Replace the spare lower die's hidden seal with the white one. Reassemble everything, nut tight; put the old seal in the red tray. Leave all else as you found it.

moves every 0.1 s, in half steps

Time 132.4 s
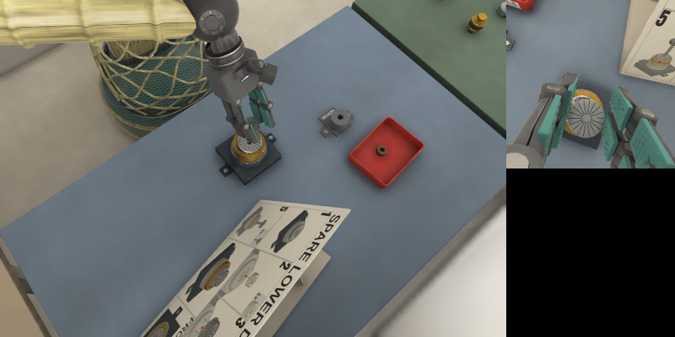C568 R505651339532589469431500428036e366596349

R500516500
R500514500
R500512500
R500506502
R500502502
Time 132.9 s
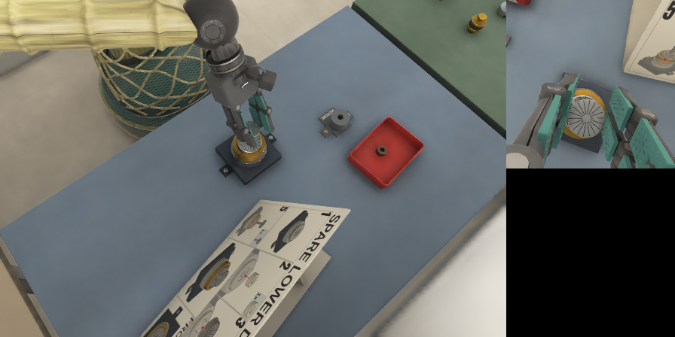C568 R505655339532589469431500428036e366597348

hold
hold
R500512500
R500526500
R500534500
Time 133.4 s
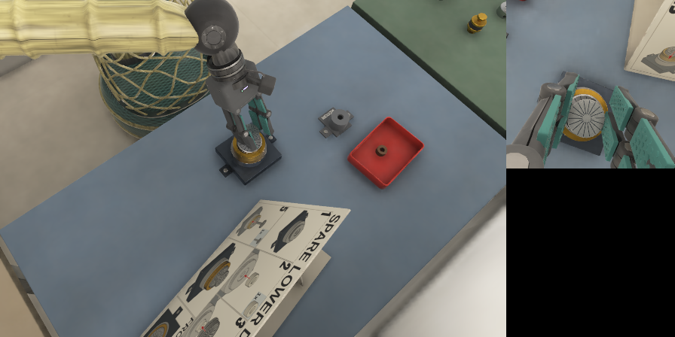C568 R505658339532589469431500428036e366598348

R500532500
R500526502
R500518502
hold
hold
